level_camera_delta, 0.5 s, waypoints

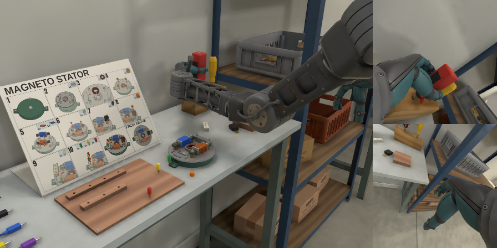R 505 421 1031, 0 100 0, -27 0 96, 86, tips 15 -4 125, 24 97 125, 6 98 125, -10 40 66. L 45 359 1308, 69 10 72, 72 2 -69, 53, tips 15 -13 124, 21 -81 126, 4 -81 125, -12 -81 122. Base. Camera 529, 0 41 91, 100 -1 0

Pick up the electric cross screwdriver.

R500500500500500500499t500500500i501500500m500500500r500500500 L500500500500500500484t500493500i500509500m500510500r500509500 B500500500
